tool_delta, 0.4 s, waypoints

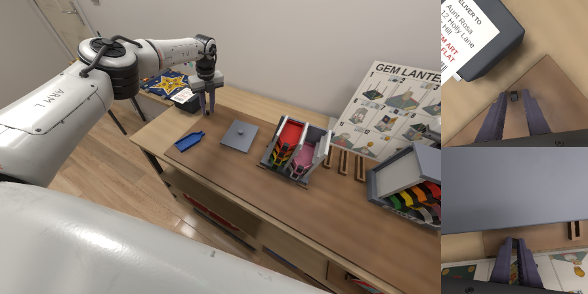R 614 421 244, -8 99 -8, -70 0 71, 11. L -59 424 560, -3 100 6, 90 0 43, 30. Base. Camera 1261, 0 78 63, 100 0 0

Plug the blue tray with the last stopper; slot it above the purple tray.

R505508490500500500489 L500499500 B500500500
